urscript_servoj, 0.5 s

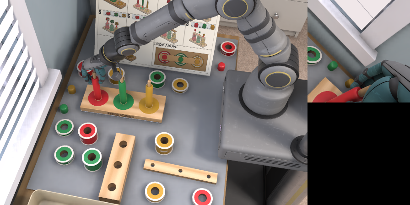R joints 1 29 5 102 -25 13 28, 578 24 892, 0 0 -100, 100 -6 0, 20, tips 13 23 105, 20 55 106, 5 55 106. Torso joints 526. Base. Camera 296 720 1848, 8 -56 -83, -99 -16 2
servoj([0.0251, 0.5076, 0.0798, 1.7834, -0.4302, 0.2299, 0.4850])
rq_move(193)
set_thumb([0.013, 0.023, 0.105])
set_index([0.020, 0.055, 0.106])
set_middle([0.005, 0.055, 0.106])
set_torso([0.526])
set_base([0.000, 0.000, 0.0000])

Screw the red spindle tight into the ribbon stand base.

servoj([-0.2251, 0.5191, -0.1685, 1.7754, -0.4699, 0.2691, 0.7610])
rq_move(254)
set_thumb([0.014, 0.037, 0.100])
set_index([0.019, 0.046, 0.103])
set_middle([0.005, 0.047, 0.103])
set_base([0.000, 0.000, 0.0001])
